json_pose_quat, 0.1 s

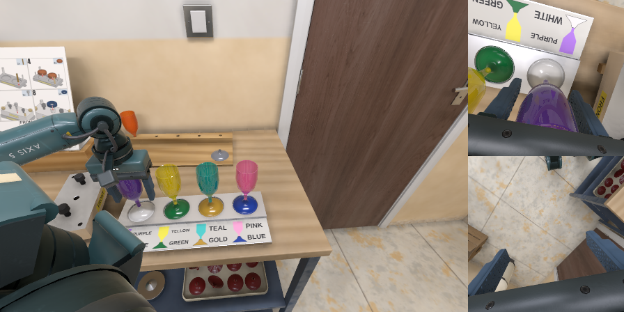R 377 -249 332, 0 0 -100, 0 100 0, 110. L 236 433 74, 0 0 -100, -63 78 0, 69. Base. Head 35 38. Camera 99 47 451, 65 45 -61, 57 -82 0
{"right": {"position": [0.377, -0.249, 0.332], "rotation": [0.001, 0.000, 1.000, 0.001], "gripper": 0.110}, "left": {"position": [0.236, 0.433, 0.074], "rotation": [0.000, 0.335, -0.942, 0.002], "gripper": 0.069}, "base": [0.000, 0.000, 0.000], "head": [0.603, 0.662]}

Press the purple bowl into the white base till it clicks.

{"right": {"position": [0.378, -0.247, 0.333], "rotation": [0.000, 0.000, 1.000, 0.000]}, "left": {"position": [0.234, 0.433, 0.083], "rotation": [0.005, 0.335, -0.942, 0.002], "gripper": 0.072}}
